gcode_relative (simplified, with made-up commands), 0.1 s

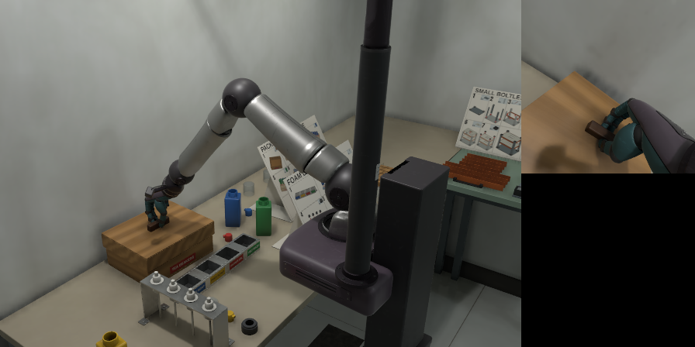R 713 65 135, 1 1 -100, 100 0 1, 13, tips 15 30 124, 23 58 125, 6 58 125, -10 43 56, -21 39 54. Base. Camera -519 1003 1026, 59 -69 -43, -76 -65 0

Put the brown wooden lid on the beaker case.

G91 G1 X0.0 Y0.2 Z-2.3 A0.0 B0.0 C0.0 S0.0
